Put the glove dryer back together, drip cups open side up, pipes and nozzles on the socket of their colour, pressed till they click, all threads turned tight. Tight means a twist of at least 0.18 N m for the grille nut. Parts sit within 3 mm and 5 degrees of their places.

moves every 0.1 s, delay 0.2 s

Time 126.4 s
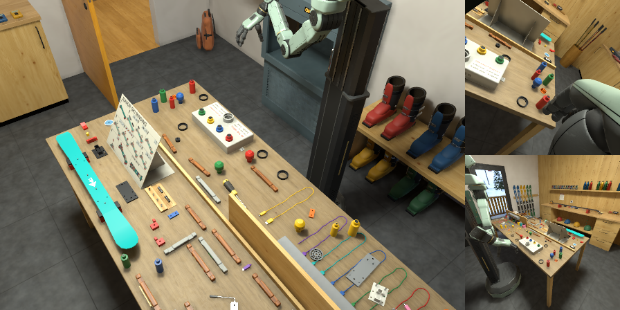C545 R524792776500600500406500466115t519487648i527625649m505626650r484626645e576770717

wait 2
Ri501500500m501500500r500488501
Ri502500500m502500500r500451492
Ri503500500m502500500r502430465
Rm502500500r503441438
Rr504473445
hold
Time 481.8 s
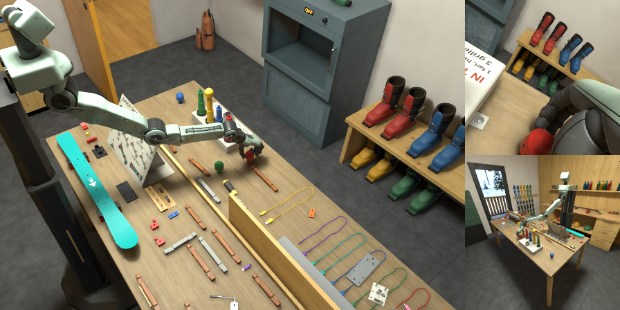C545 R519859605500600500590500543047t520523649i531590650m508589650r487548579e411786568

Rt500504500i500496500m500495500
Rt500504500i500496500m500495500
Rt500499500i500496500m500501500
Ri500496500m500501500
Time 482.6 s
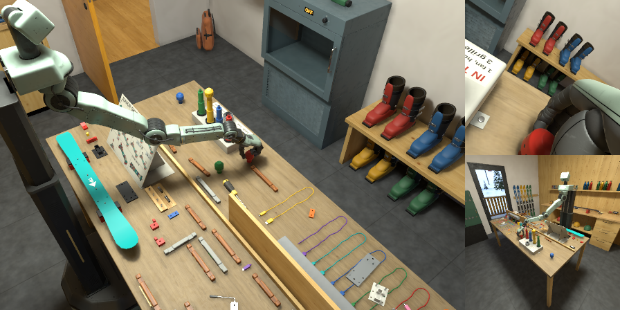C545 R519858605500600500590500543040t520525648i531584650m508584650r487548579e411786568

Rr500500497
R500498500r500500497
R500490501r500500497
R500480503500499500500t500512498i500494499r500501497
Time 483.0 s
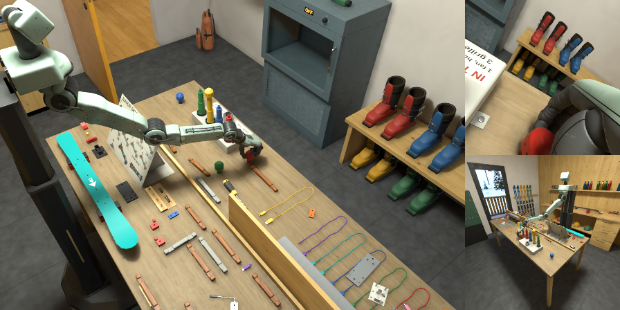C545 R519858605500600500590500543039t520526649i531584650m508584650r487549573e411787568

R501472514500494500500r500501497
R503467525500490500500
R505464531500488500500i499495499r500501497
R504464533500487501500
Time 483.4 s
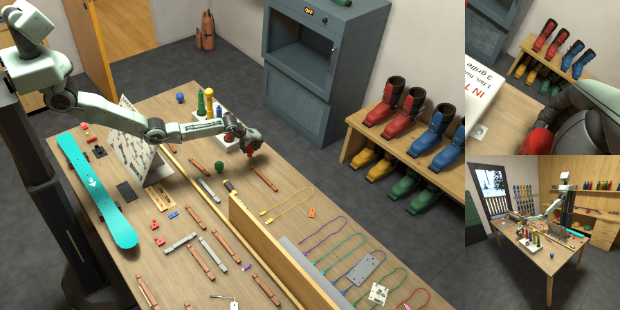C545 R519847611501600500586499551039t520526649i531584650m508584650r487549570e412784570

R502463533500487501500
R500461531500486500500r500502499
R495460528500485500500
R489458523500485500500
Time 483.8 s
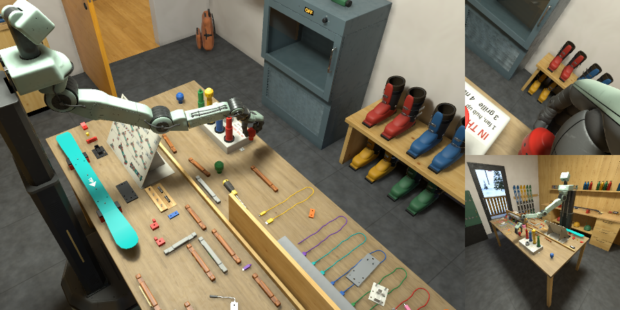C545 R521830626500600500574500568039t520526649i531584650m508584650r487551568e419772576

R483458516501485501500
R478458511501485501500
R472460504500486500500
R468462499500486501500
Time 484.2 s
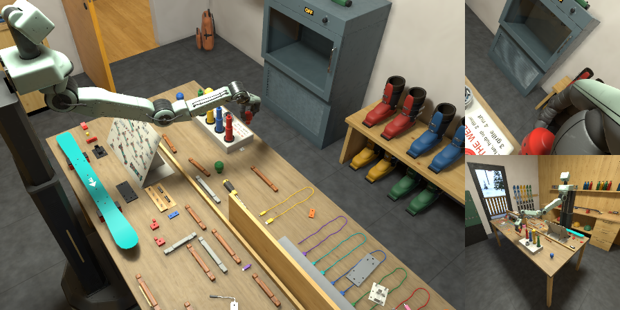C545 R514811634501600500556500583039t520526649i531584650m508584650r487552568e420769579

R467464496500486502500
R467467494500487501500
R469483494500488501500
R473501495500490502500
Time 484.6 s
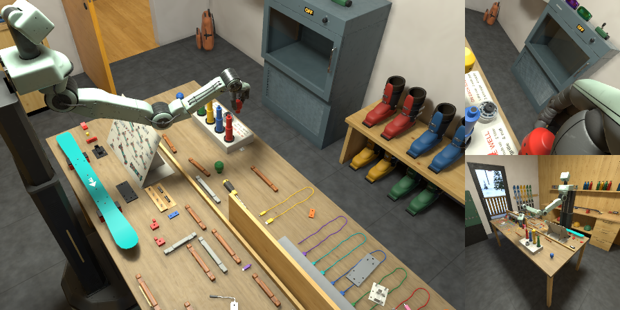C545 R499795633502600500537499593039t520526649i531584650m508584650r487552568e418773578

R485514497500494502500
R495520498
R499515499
hold
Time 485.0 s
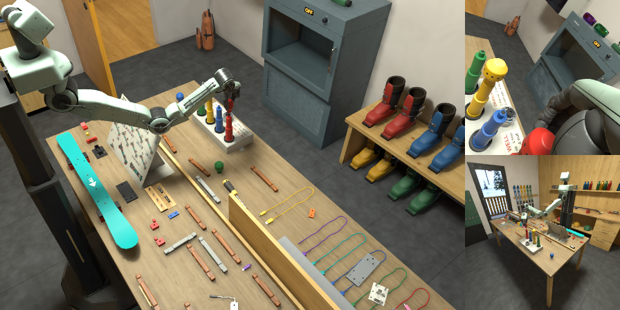C545 R492799632501600500528499596039t520526649i531584650m508584650r487552568e415779576

hold
hold
hold
hold
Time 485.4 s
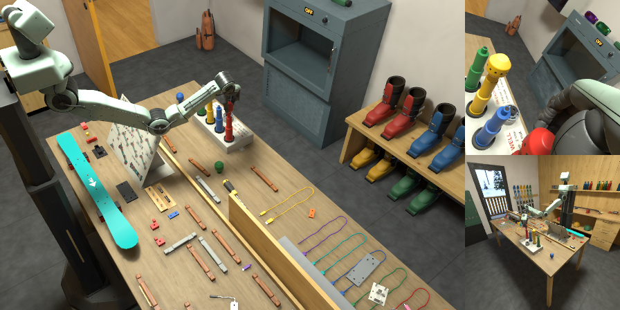C545 R492800631500600500528500596039t520526649i531584650m508584650r487552568e414779576

Rt502523494i499490497m499488496r500499501
R500501499t504537488i498483495m499481493
R500504499t504543484i498480494m499478491
R500506500t504543484i498479494m500478491
R500507500t503536488i498482495m500481493r500501499
R500506500t502530491i498485496m500483494
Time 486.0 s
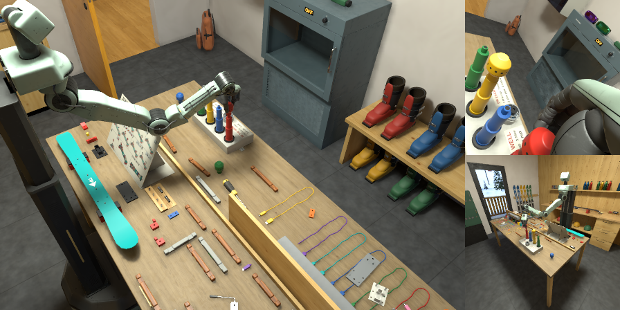C545 R492801631500600500528500596037t520528648i531583649m507584650r487551568e414780576

R500504500
Rt503535489i497483496m499481493
Rt504539487i497481495m499479492
Rt505543484i497479494m499477491
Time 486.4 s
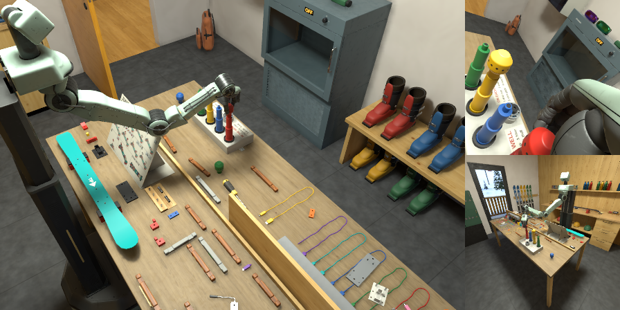C545 R492803631500600501528499596037t520527648i532583649m508584650r487552568e414780576

R500504500
R500510500
R500517500
R500521500
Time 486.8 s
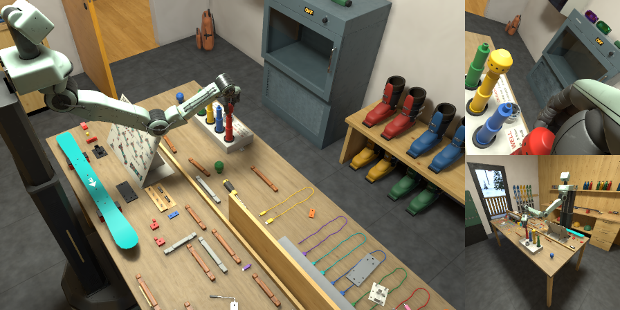C545 R492804631500600501528499596037t520528648i531583650m508584650r487552568e413781576

R499524500
R500521500
R500520500
R500515501
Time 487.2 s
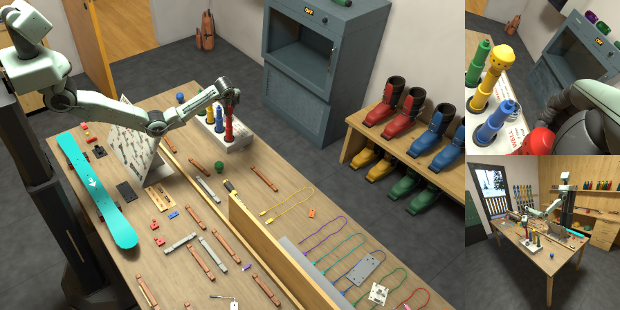C545 R492806631502600501528498596036t520528648i531583649m508584650r487552568e413782576

R500510501
R500504500
R500499500
R500498500
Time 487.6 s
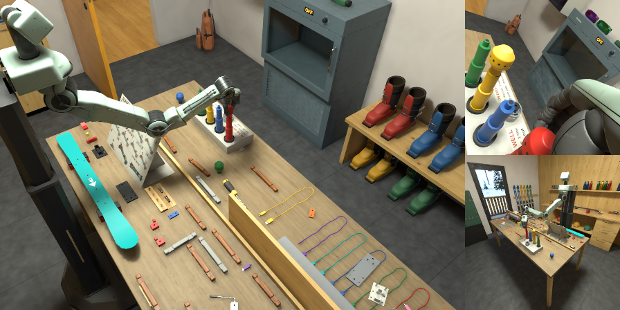C545 R492806631500600501528499596036t520528648i531583650m508584650r487552568e413781576

Rt504540486i497481495m499479492
Rt503533490i497484496m499483494r500500499
Rt503535489m499482494
Rt502528492i498486497m500485495
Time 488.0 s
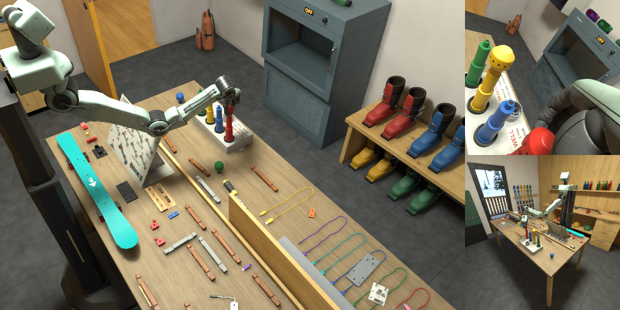C545 R492805631500600501528499596037t520528648i531584650m508584650r487552567e413781576

R499499500t501510498i500495499m500495498r500500501
R499500500t501500500i501500500m501500500r500500501
Rt500499500i500501500m500501500
Ri500501500
Ri500501500m500501500
Rt500498500i500503500m500503500
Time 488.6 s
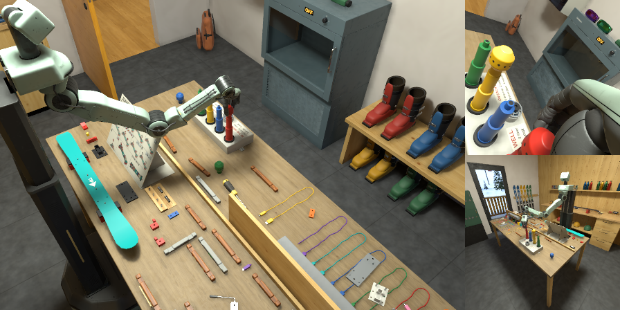C545 R492805631500600501528499596042t520525649i532586650m508586650r487552568e413781576

Rt500494500i500507500m500507500r500498503
Rt500491500i499509500m500510500r500497507
Rt500494500m500507500r500497508
Ri499503500m500502500r500499507
Rr500499505
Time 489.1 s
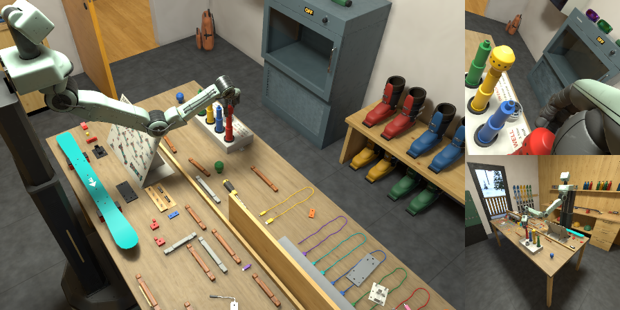C545 R492805631500600500528500596058t520517649i531594650m508595650r487549574e413781576

hold
R500498500t500501500r500500502
R500489500
R500478502
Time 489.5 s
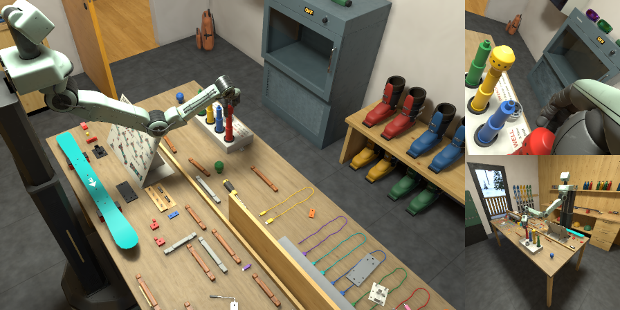C545 R492805631500600500528500596059t520517649i530595650m508595650r487548579e413781576

R495471509500501500500
R490470519500502500500t500498500i500501500m500502500
R483480532499503500500t500497500i500503500m500503500
R478491543499503500500
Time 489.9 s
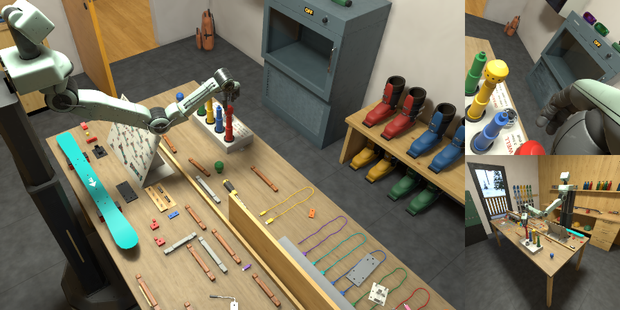C545 R490794635500600501529499596058t520517649i530595650m508595650r487549579e415778579

R475496548500503500500
R475496548500504500500
R475497547500504500500
R474498546501504500500
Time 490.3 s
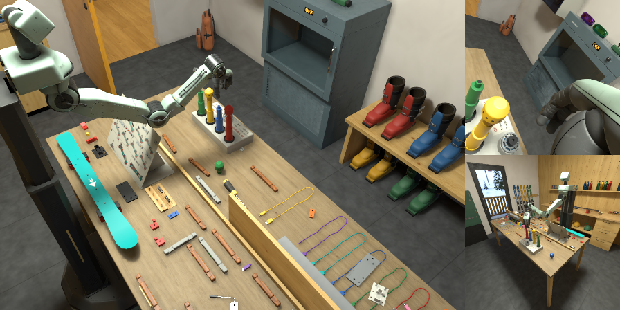C545 R479791656500600500535500594063t520515649i530598650m508597650r487549579e409778591

R473500545501504500500
R472502545500504500500
R470504544500504500500
R469507542500503500500
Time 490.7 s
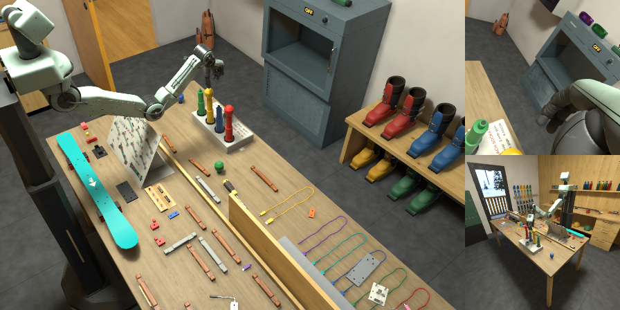C545 R468791677500600500541500591064t520515649i530598650m508597650r487549579e402778602

R468510540501503499500
R467511539501504499500
R465514538500504500500
R464516537500503500500
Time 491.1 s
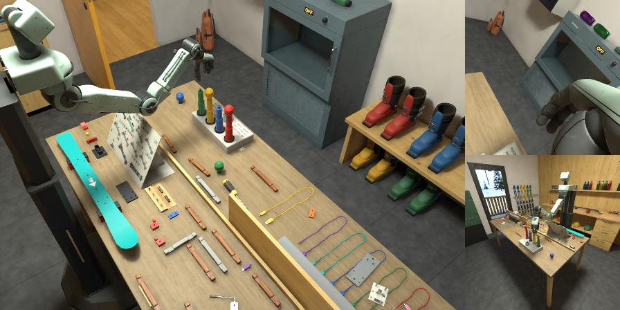C545 R453795695500600500546500589064t520515649i530598650m508597650r487549579e392779611

R464518535501503500500
R464519533501503500500
R465521532500503500500
R467524531500503499500
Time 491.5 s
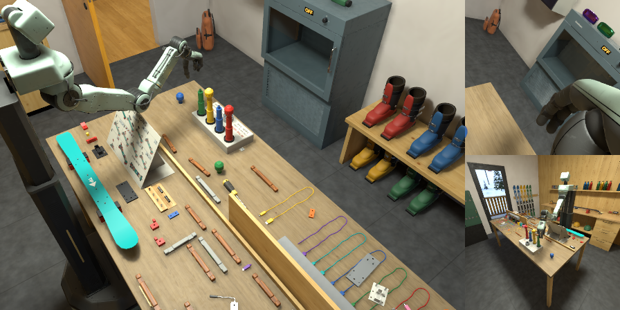C545 R437803711500600500550500586064t520515649i530598650m508597650r487549579e382781618

R470528528501503499500
R474531524501503500500
R479534519
R483536515500501500500
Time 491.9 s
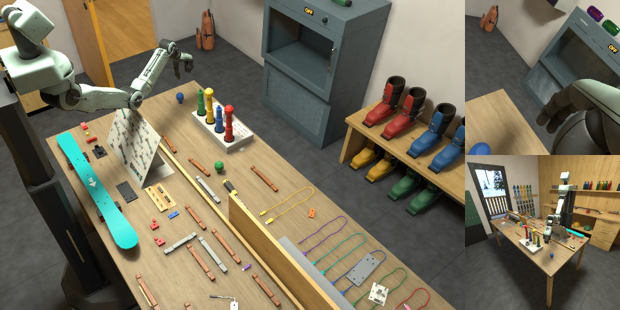C545 R423817725500600500555500584064t520515649i530598650m508597650r487549579e373781623

R487538512501501500500
R490538509501501500500
R493538505
R497535503
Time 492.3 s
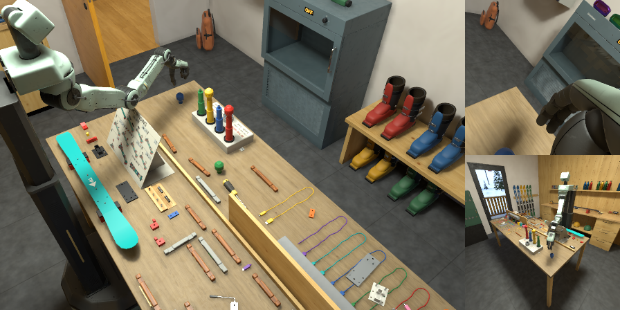C545 R418832730500600500556501583064t520515649i530598650m508597650r487549579e369782625

R499531501
R500525500
R501514499
R501504499
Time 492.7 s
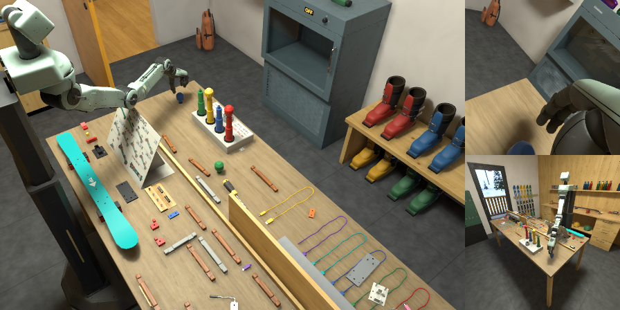C545 R416846731500600500556500583064t520515649i530598650m508597650r487549579e368781625

hold
hold
R500499500500501500500
hold
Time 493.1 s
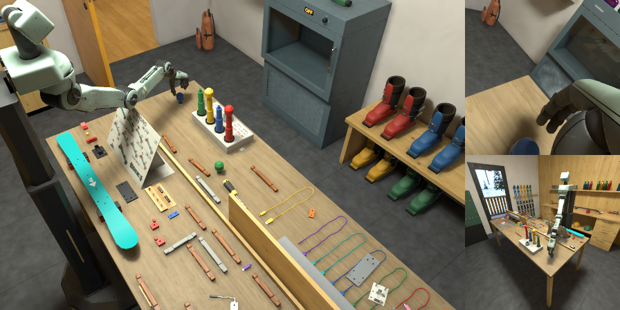C545 R417847731500600500556500583064t520515649i530598650m508597650r487549579e368782625

hold
R500511500t500502500i500498500m500498500
R500522501t500506500i500495500m500494500
R500527501
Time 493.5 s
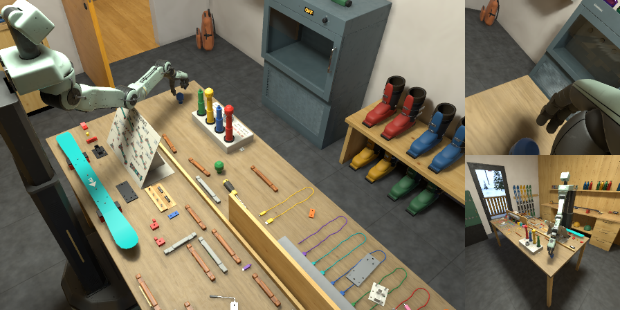C545 R417849731500600500556500583063t520515649i530598650m508597650r487549579e368781625

R500524501i500495500m500494500
R500514500t500504500i500495500m500494500
Ri500495500m500494500
Rt500504500i500495500m500494500
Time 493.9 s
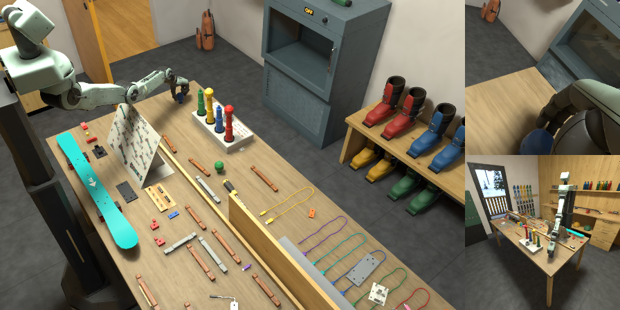C545 R417858731500600500556500583048t520522649i530590650m508588650r487549579e370777628

Rt500504500i500495500m500494500
Rt500504500i500495500m500494500
Rt500499500i500495500m500499499
Ri500494500
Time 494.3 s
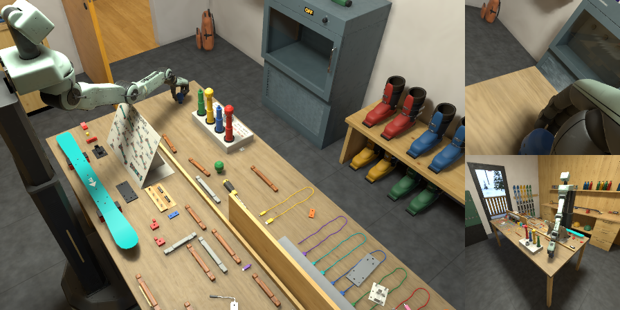C545 R417858731500600500556500583041t520524649i530585650m508584651r487549579e370777628

Rt500503500i500499500m500497499
Rt500510499i500499499m500495499r500500499
Rt501514498i500497499m500493499r500500496
Rt501514498i500495499m500493498
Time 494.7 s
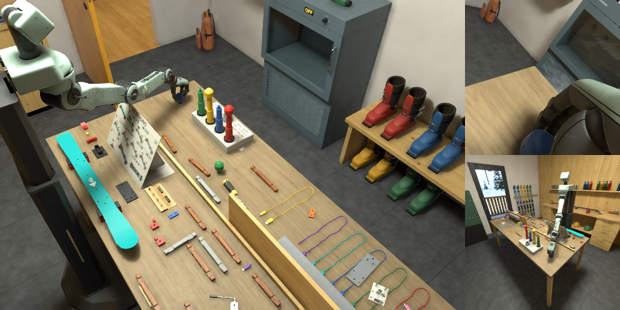C545 R417858731500600500556500583040t520524649i531583650m508583650r487549579e370777628

Rm500492498r500500496
R501499500r500500497
R502490500i499495499r500500497
R506479498500499500500r500501497
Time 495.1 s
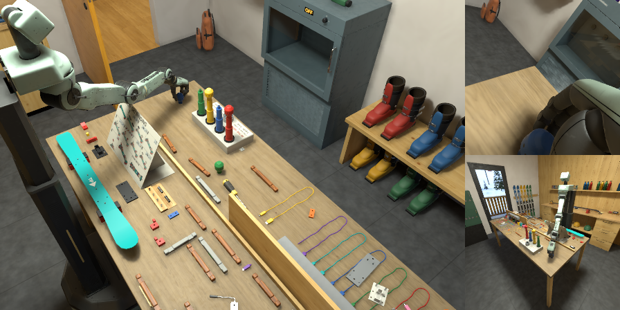C545 R417858731500600500556500583039t520524649i531582650m508582650r487549574e370777628

R517470492500498500500
R528466487500497500500t500513497r500501497
R535465485500496500500t500515497i499494498m500492497r500501497
R538466483500496500500r500501497
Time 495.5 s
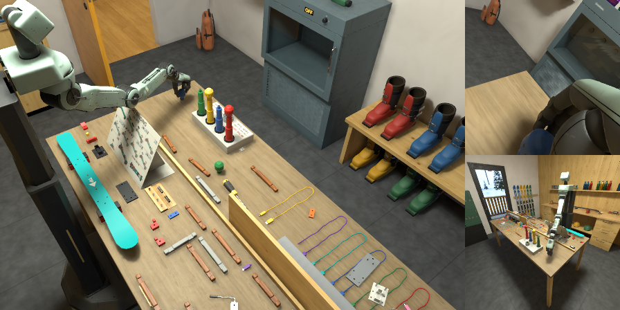C545 R424846728500600500554499584039t520524649i531582650m508582650r487550571e372781624

R538466482500496500500r500501498
R537467481499495500500r500501499
R537467479499495500500
R537468478500496501500
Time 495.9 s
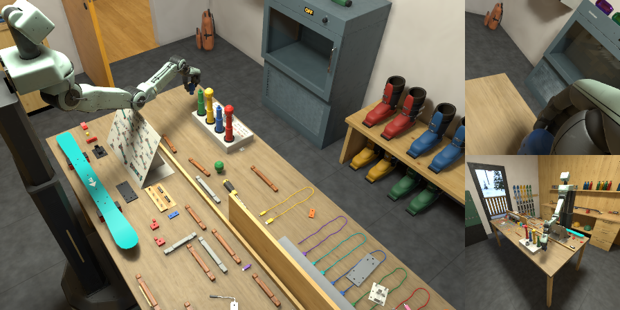C545 R440831720501600500548500588039t520524649i531582650m508582650r487551568e382779620

R537469476500496501500
R537470474500496500500
R535472472500496500500
R534473470500496500500
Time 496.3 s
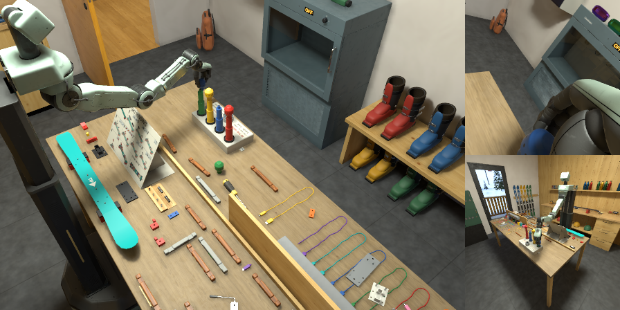C545 R459816708500600500541499591039t520524649i531582650m508582650r487551568e392774616

R534474468499496500500
R534476466499496500500
R532477464500496500500
R529479461500496501500
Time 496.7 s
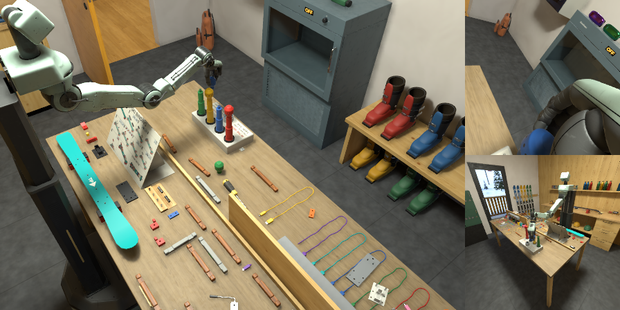C545 R472805695501600500536500593039t520524649i531582650m508582650r487551568e403768610

R524480458500495501500
R518482454500495500500
R508487451499494500500
R499493449499494500500
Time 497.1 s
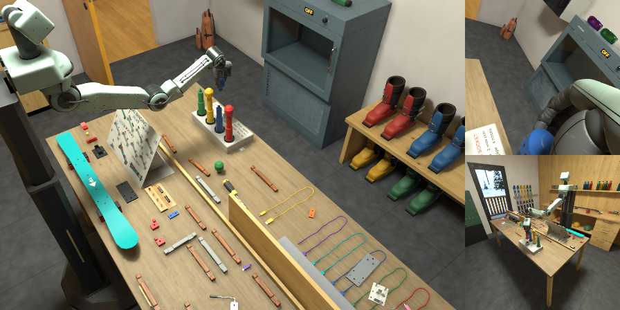C545 R483796676500600501529499596039t520524649i531582649m508582650r487551568e411767600

R491498450499494501500
R488504454499494501500
R491512469499495501500
R495517486
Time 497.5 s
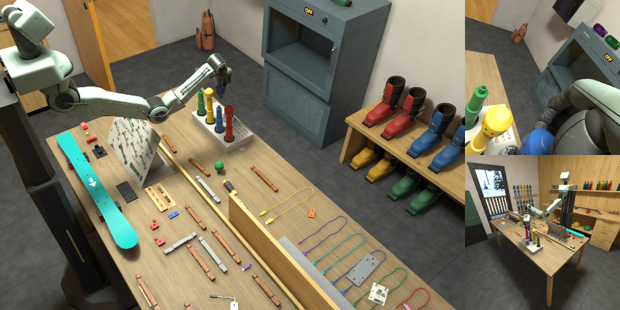C545 R480795652501600501519499598039t520524649i531582649m508582650r487551568e411777588

R497513496
R499505500
hold
hold
